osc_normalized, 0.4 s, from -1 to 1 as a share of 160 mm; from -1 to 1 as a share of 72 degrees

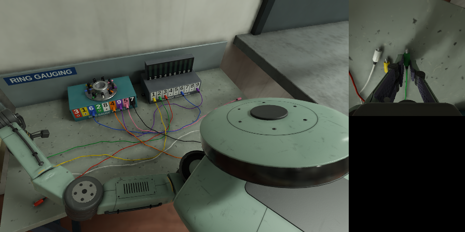R 788 291 35, 0 0 -100, 97 -26 0, 13. Base. Camera 168 288 792, 34 -55 -76, -80 -60 8

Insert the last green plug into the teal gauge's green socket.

[-0.044, -0.403, 0.235, 0.000, -0.003, -0.336, 1.00, 0.000, 0.000, 0.000]
